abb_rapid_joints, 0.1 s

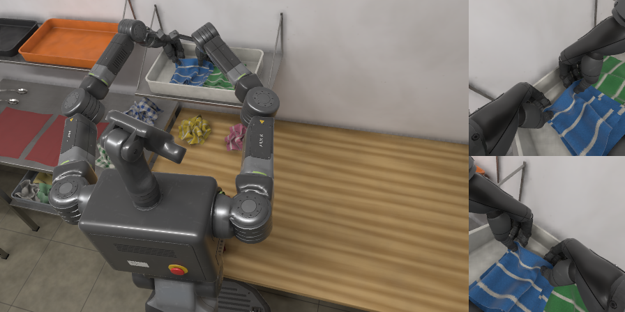R joints 93 0 -72 44 64 -67 45, 669 58 398, 0 24 -97, 100 8 2, 0, tips 18 46 122, 21 61 126, 4 58 125, -12 53 121, -27 57 109. L joints 90 22 -65 47 83 -69 5, 679 146 397, -7 -23 -97, -93 36 -2, 0, tips 17 -44 124, 22 -60 127, 4 -56 126, -12 -50 122, -28 -52 109. Torso joints 387. Base. Camera -437 -342 1293, 60 18 -78, 17 -98 -10
T_ROB_R: MoveAbsJ [93.1,-0.3,-72.4,44.4,64.1,-67.0,45.1], vmax, fine, tool0;
T_ROB_R: g_MoveTo 0.0;
T_ROB_R: Set_thumb [18.0,45.5,121.8];
T_ROB_R: Set_index [21.2,61.3,125.8];
T_ROB_R: Set_middle [3.7,58.5,125.2];
T_ROB_R: Set_ring [-12.4,52.9,120.9];
T_ROB_R: Set_little [-27.4,57.0,109.0];
T_ROB_L: MoveAbsJ [89.8,22.2,-64.8,46.9,83.2,-69.1,5.0], vmax, fine, tool0;
T_ROB_L: g_MoveTo 0.0;
T_ROB_L: Set_thumb [16.5,-44.1,123.9];
T_ROB_L: Set_index [21.5,-59.7,127.1];
T_ROB_L: Set_middle [3.9,-56.1,125.7];
T_ROB_L: Set_ring [-12.5,-49.8,121.6];
T_ROB_L: Set_little [-27.5,-51.7,109.3];
Set_torso [387.4];
Set_base [0.0,0.0,0.0];

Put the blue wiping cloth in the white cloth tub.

T_ROB_R: MoveAbsJ [93.1,-0.5,-72.3,43.4,64.1,-66.8,44.4], vmax, fine, tool0;
T_ROB_R: g_MoveTo 11.2;
T_ROB_R: Set_thumb [15.0,32.3,124.3];
T_ROB_R: Set_index [21.2,61.2,125.3];
T_ROB_R: Set_middle [3.7,61.5,125.2];
T_ROB_R: Set_ring [-12.4,62.1,121.5];
T_ROB_R: Set_little [-27.4,64.1,109.0];
T_ROB_L: MoveAbsJ [89.9,22.1,-64.7,46.1,83.3,-69.2,4.5], vmax, fine, tool0;
T_ROB_L: g_MoveTo 2.9;
T_ROB_L: Set_thumb [15.0,-35.5,123.9];
T_ROB_L: Set_index [21.1,-58.7,125.0];
T_ROB_L: Set_middle [3.9,-58.7,124.7];
T_ROB_L: Set_ring [-12.5,-58.7,121.6];
T_ROB_L: Set_little [-28.1,-60.0,109.3];
Set_base [0.0,0.1,0.0];
